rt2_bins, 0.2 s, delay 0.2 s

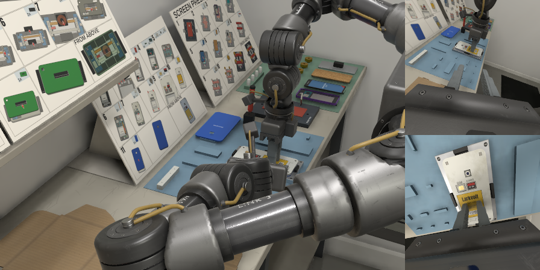R 408 -224 32, 0 0 -100, 2 -100 0, 20. L 359 9 144, 20 -88 -44, -98 -22 -1, 40. Base. Camera 17 1048 823, 36 -79 -49, -90 -43 4

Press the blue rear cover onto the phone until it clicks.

0 148 116 135 129 127 168 159 128 128 128 128 128 128 163 128 128 128
